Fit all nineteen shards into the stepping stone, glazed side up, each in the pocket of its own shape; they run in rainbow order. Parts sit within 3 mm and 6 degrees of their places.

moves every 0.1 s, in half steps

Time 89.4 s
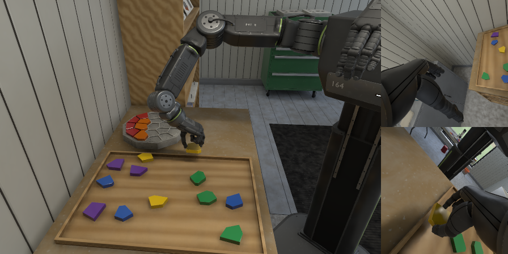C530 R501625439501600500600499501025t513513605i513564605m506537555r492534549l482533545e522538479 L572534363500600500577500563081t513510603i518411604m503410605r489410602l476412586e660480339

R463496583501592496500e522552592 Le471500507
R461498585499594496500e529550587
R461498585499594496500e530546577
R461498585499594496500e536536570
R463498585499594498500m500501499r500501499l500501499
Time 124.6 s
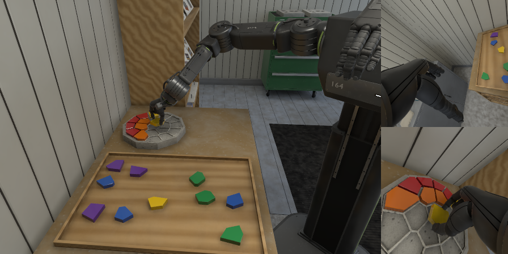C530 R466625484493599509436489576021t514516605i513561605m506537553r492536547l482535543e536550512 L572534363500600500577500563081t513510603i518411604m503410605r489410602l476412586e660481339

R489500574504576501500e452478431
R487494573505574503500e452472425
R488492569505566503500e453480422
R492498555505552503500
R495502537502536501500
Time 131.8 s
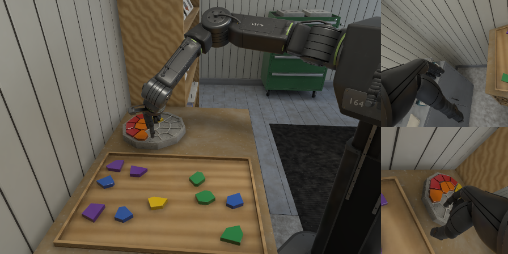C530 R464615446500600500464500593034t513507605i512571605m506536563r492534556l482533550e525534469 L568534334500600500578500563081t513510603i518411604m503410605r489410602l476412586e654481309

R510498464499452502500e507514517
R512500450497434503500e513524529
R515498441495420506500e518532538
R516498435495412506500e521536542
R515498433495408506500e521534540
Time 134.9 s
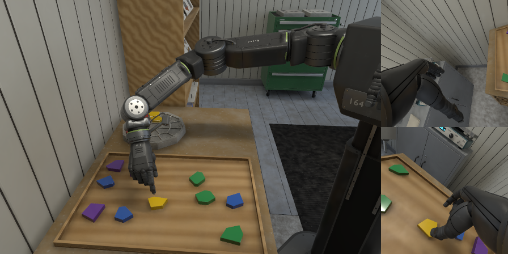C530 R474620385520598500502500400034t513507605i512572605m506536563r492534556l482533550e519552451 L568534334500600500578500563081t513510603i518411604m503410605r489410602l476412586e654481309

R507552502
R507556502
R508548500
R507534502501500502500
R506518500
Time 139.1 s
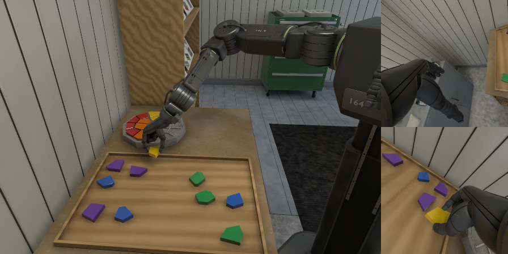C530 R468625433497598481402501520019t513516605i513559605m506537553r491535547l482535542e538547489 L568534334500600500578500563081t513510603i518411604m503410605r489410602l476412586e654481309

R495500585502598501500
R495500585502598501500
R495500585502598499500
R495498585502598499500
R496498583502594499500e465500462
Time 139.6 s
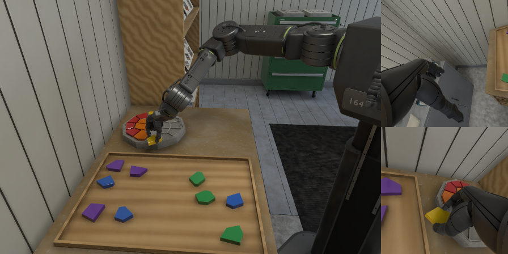C530 R466625451485598487438501578019t513516605i513559605m506537553r491535547l482535542e537547487 L568534334500600500578500563081t513510603i518411604m503410605r489410602l476412586e654481309

R496500576502588499500e464496457
R497502564502574499500e466500456
R498508549502558499500
R502514533501540498500
R503516518
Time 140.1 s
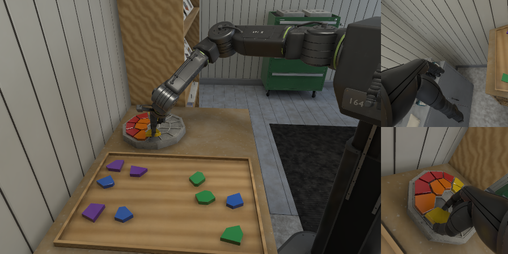C530 R464626464481598496483500599019t513516605i513559605m506537553r491535547l482535542e532547482 L568534334500600500578500563081t513510603i518411604m503410605r489410602l476412586e654481309

R504510507502510499500
R504506501
hold
hold
R504498501
hold
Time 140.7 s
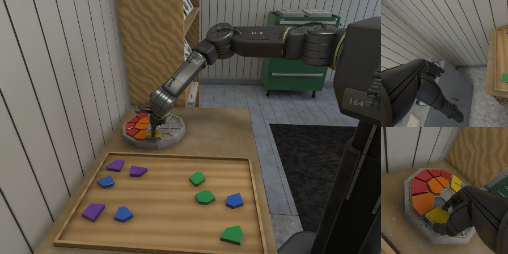C530 R464628465482598498487500599019t513516605i513559605m506537553r491535547l482535542e531548480 L568534334500600500578500563081t513510603i518411604m503410605r489410602l476412586e654481309

hold
R504504499
R506512498498498501500
R506518498
R506518498
R504514499
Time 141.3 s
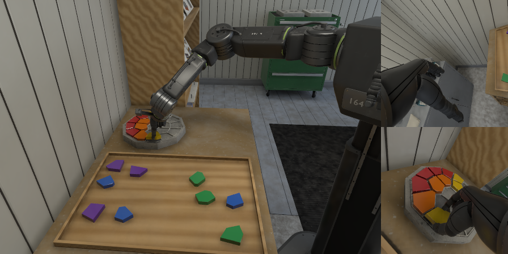C530 R464630465481598497487501599019t513516605i513559605m506537553r491535547l482535542e531548480 L568534334500600500578500563081t513510603i518411604m503410605r489410602l476412586e654481309

R504510499
hold
hold
hold
hold
Rt501508499i501493499r500501500
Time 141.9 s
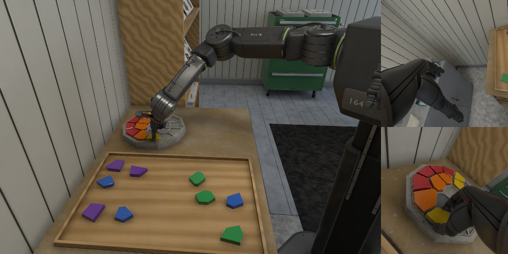C530 R464632465482598497487501599019t513516605i513559605m506537553r491535547l482535542e531549479 L568534334500600500578500563081t513510603i518411604m503410605r489410602l476412586e654481309

R504500501t499500500i500499500r500500499
R504498501t500499500i500501500r500499500
R504494501t500498500i500501500r500499500
R504484499t500498500i500502500
R506474498t500497500i500503500r500501500
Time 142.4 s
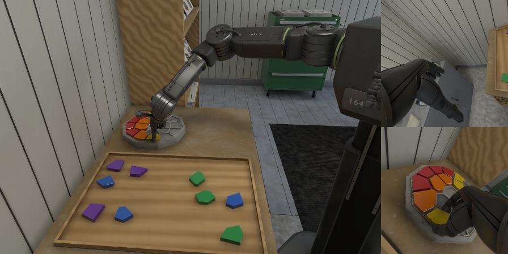C530 R464631465482598497487501599023t513514605i513561606m506537553r491534547l482535542e531549480 L568534334500600500578500563081t513510603i518411604m503410605r489410602l476412586e654481309

R511466488502496499500t500493500i500509500m500499504r500500503l500498502
R518462476501494498500t500488500i500514500m500500505r500499503l500498504
R532472448501486496500t500490500i500513500m500500505r500499506
R545484421501480491500m500500505l500500504e480482475
R562494389503472489500m500500504l501500503e466466450 Le478498505
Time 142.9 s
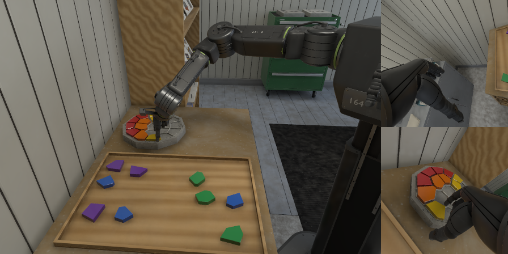C530 R469626456485599496478500598042t513502605i513577606m506537559r492534553l481533547e532547481 L568534334500600500578500563081t513510603i518411604m503410605r489410602l476412586e654481309

R573496369504468486500m500500504r500500502l501499503e455452428 Le480500504
R581496356504464486500r500500502e449452409
R584496351506462486500l500500501e449454394
R587498348506460486500r500500501l500500501e452454377
R589500347507460483500r500500501e456462365
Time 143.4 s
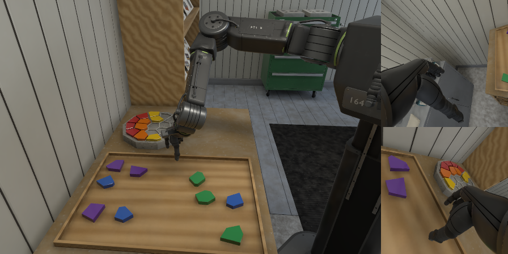C530 R486625426495600498453500588043t513501605i513577606m506537562r492534555l482533550e523537465 L568534334500600500578500563081t513510603i518411604m503410605r489410602l476412586e654480309

R589498345508460485500e465472360
R589498345508460485500e475480349
R590500343508460485500e485486343
R589500341510460484500e498490337
R591502340510460486500e514492328
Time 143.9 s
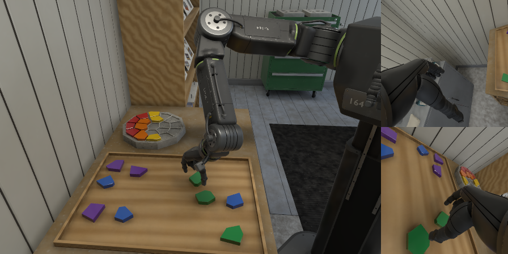C530 R503625394504600505430499572043t513501605i513577606m506537562r492534556l482533550e518531434 L568534334500600500578500563081t513510603i518411604m503410605r489410602l476412586e654481309

R591502340511460488500e535482320
R589502345511462488500e550488323
R583504353510464491500e556504347
R575514375508468491500e550524382
R561524400506474494500
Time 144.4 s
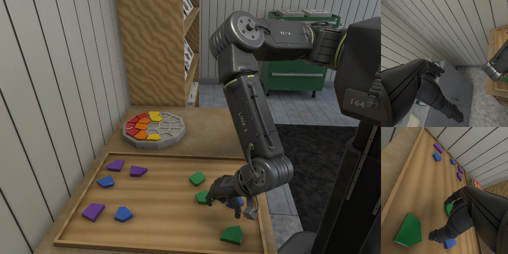C530 R520626365508599515414499551043t513501605i513577606m506537562r492534556l482533550e528529400 L568534334500600500578500563081t513510603i518411604m503410605r489410602l476412586e654481309

R542528433505482494500
R525524459
R513516481
R506506494500498500500
R506502498
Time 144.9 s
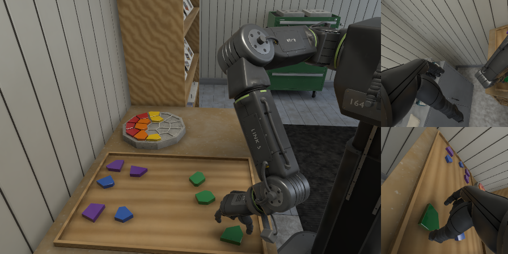C530 R524630358509598517411500546043t513501605i513577606m506537562r492534556l482533550e532534392 L568534334500600500578500563081t513510603i518411604m503410605r489410602l476412586e654481310

hold
hold
hold
R502516499500502500500t500504500i500496500
R502532499500506500500
R502538499
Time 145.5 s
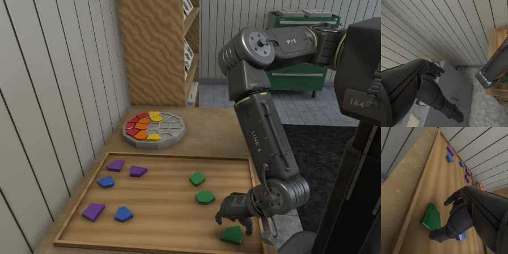C530 R524632358509598517411500546040t513503605i513575606m506537562r492534556l482533550e532536392 L568534334500600500578500563081t513510603i518411604m503410605r489410602l476412586e654481309

R504534501t500503500i500497500
R502522501499502502500t500503500i500496500
R504514501
Rt500503500i500496500
Rt500503500i500496500
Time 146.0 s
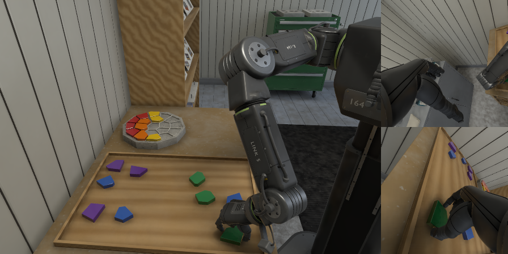C530 R524637357509598517412500548033t513508605i513569606m506537562r492534556l482533550e533540391 L568534334500600500578500563081t513510603i518411604m503410605r489410602l476412586e654481309

Rt500503500i500496500
Rt500504500i500495500
Rt500504500i500495500
Rt500501500i500498500
Rt501506499i501493499m500500499r500500499l500500499
Rt501512499i501488498m500500497r500500497l501500498
R502494501t501514498i502487497
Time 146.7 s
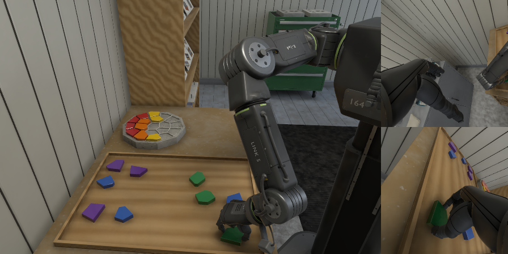C530 R524637357509598517412500548027t513511605i513564605m506537561r492534554l482533549e533540391 L568534334500600500578500563081t513510603i518411604m503410605r489410602l476412586e654481309

R502480501t500516498i501486497m500500497l501501498
R500464506i501486497m500500497r500500498l501500498
R498450515500496500500r500500498e489462520
R491444538500490500500t501515498m500500497r500500498l500500498e482446537
R482444564500484500500
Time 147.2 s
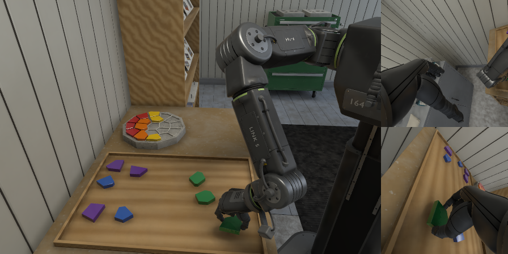C530 R523630360509598517411500546027t512511605i512564605m506537557r492533551l483533546e531534394 L568534334500600500578500563081t513510603i518411604m503410605r489410602l476412586e654481309

R472454594500478500500m500500497r500500498l500500498
R464472620502472499500
R457488639502466499500e452478636
R455496648502464499500m500501498r500501498l500501499e447508675
R455500652500464500500e456536710
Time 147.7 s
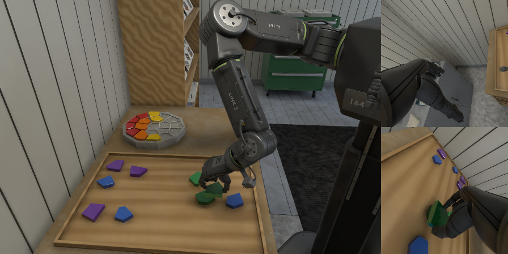C530 R513624387505598518403500525027t512511605i512564605m506538553r492534549l482533544e522525417 L568534334500600500578500563081t513510603i518411604m503410605r489410602l476412586e654481309

R455500654500464500500e477552739
R455500654501464502500e510566750
R455500654501464502500e548570757
R455500654501464502500e589584751
R455500654501462502500e631588736
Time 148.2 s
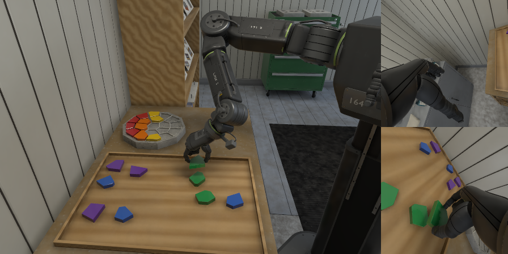C530 R503625418501598518400501498027t512511605i512564605m506538553r492534548l482534544e525537469 L568534334500600500578500563081t513510603i518411604m503410605r489410602l476412586e654480309

R454500656501462502500e655588706
R454500656501462502500e658562661
R453500661501464502500e641524614
R452498663503464503500e616490579
R449496662503464503500
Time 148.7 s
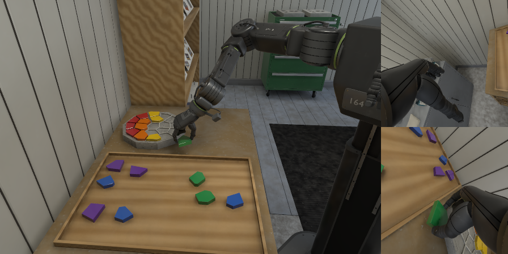C530 R492625450496598518404501471027t512511605i512564605m506538553r492534548l482534544e556548503 L568534334500600500578500563081t513510603i518411604m503410605r489410602l476412586e654481309

R451496659501462502500
R454496650501464502500
R459496634499466502500e507466502
R464496620499470502500e488472495 Le480498504
R463494612501472504500e488498495
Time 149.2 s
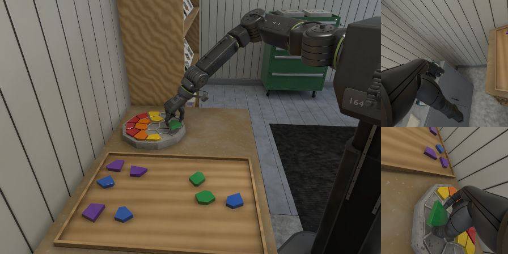C530 R483625479492598516414501449027t512511605i512564605m506538553r492534548l482534544e566540508 L568534334500600500578500563081t513510603i518411604m503410605r489410602l476412586e654481309

R463494610501474504500e493534496 Le480500504
R464496607501474504500e494560495
R466498609499472502500e486578490
R470500606499470502500
R475504589499472502500
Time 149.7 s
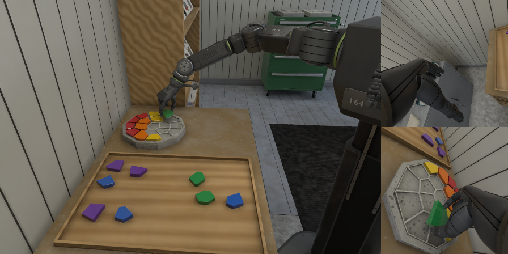C530 R474625503488598514425500434027t512511605i512564605m506538553r492534548l482534544e566551508 L568534334500600500578500563081t513510603i518411604m503410605r489410602l476412586e654481309

R481508569499478502500
R490508541
R498508521
R506504506502498499500
hold
